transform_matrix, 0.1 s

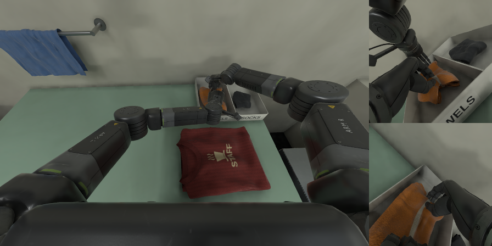R 681 -175 44, 6 1 -100, 97 22 6, 5, tips 18 41 122, 23 62 126, 4 61 126, -13 54 122, -28 56 109. L 559 -184 60, 46 -14 -88, -84 26 -48, 2, tips 17 -41 122, 20 -59 126, 5 -57 125, -13 -53 122, -28 -54 109. Base. Head 0 54. Camera 84 -2 574, 55 0 -84, 0 -100 0
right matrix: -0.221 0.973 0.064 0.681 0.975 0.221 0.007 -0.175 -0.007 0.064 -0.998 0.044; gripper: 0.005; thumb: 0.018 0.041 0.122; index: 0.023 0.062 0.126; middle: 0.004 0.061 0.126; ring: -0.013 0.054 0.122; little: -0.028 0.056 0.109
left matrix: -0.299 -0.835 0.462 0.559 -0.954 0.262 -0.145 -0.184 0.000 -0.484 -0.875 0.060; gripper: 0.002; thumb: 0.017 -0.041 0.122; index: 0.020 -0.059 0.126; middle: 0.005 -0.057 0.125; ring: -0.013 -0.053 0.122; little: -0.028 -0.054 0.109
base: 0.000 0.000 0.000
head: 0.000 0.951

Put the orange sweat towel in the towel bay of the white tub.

right matrix: -0.221 0.973 0.066 0.680 0.975 0.221 0.007 -0.175 -0.008 0.065 -0.998 0.036; gripper: 0.000; thumb: 0.019 0.063 0.112; index: 0.021 0.044 0.119; middle: 0.005 0.051 0.121; ring: -0.012 0.054 0.121
left matrix: -0.299 -0.835 0.461 0.558 -0.954 0.262 -0.146 -0.185 0.001 -0.484 -0.875 0.058; gripper: 0.000; thumb: 0.019 -0.064 0.111; index: 0.020 -0.042 0.119; middle: 0.005 -0.050 0.122; ring: -0.013 -0.052 0.121
head: -0.001 0.950
